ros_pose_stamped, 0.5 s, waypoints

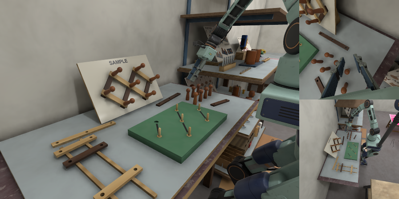R 504 -192 836, 30 37 -88, 77 -63 0, 37. Base. Camera 25 705 1073, 63 -69 -36, -74 -67 0
pose: {position: {x: 0.5038, y: -0.1922, z: 0.8358}, orientation: {x: -0.876, y: -0.416, z: -0.221, w: 0.104}}
gripper: {position: 0.0366}
base: {forward: 0.0000, left: 0.0000, turn_left: 0.000}

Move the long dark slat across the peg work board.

pose: {position: {x: 0.5414, y: -0.1809, z: 0.8221}, orientation: {x: -0.718, y: -0.636, z: -0.215, w: 0.185}}
base: {forward: 0.0001, left: 0.0000, turn_left: 0.000}
